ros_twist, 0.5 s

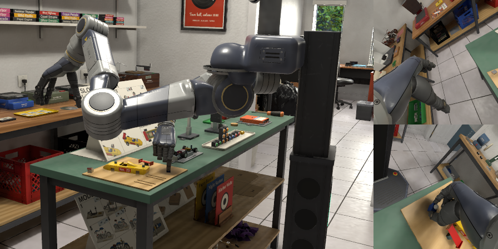R 367 -124 29, -1 3 -100, -35 94 3, 7, tips 15 31 124, 16 63 125, 6 43 71, -10 40 63, -21 39 57. L 585 176 276, 0 0 -100, -100 0 0, 96, tips 15 12 123, 21 -106 124, 4 -106 125, -13 -107 122, -28 -104 102. Base. Camera -180 1237 499, 33 -92 -21, -94 -34 4

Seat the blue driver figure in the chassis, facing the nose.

right_twist: {linear: {x: 0.000, y: 0.001, z: 0.001}, angular: {x: 0.00, y: 0.00, z: 0.00}}
right_gripper: {position: 0.000}
right_thumb: {thumb_x: 0.000, thumb_y: 0.000, thumb_z: 0.000}
right_index: {index_x: 0.000, index_y: 0.000, index_z: 0.000}
right_middle: {middle_x: 0.000, middle_y: 0.000, middle_z: -0.009}
right_ring: {ring_x: 0.000, ring_y: 0.000, ring_z: -0.009}
right_little: {little_x: -0.001, little_y: 0.000, little_z: -0.006}
left_twist: {linear: {x: 0.000, y: 0.000, z: 0.000}, angular: {x: 0.00, y: 0.00, z: 0.00}}
left_gripper: {position: 0.096}
left_thumb: {thumb_x: 0.000, thumb_y: 0.000, thumb_z: 0.000}
left_index: {index_x: 0.000, index_y: 0.000, index_z: 0.000}
left_middle: {middle_x: 0.000, middle_y: 0.000, middle_z: 0.000}
left_ring: {ring_x: 0.000, ring_y: 0.000, ring_z: 0.000}
left_little: {little_x: 0.000, little_y: 0.000, little_z: 0.000}
cmd_vel: {linear: {x: 0.000, y: 0.000}, angular: {z: 0.000}}
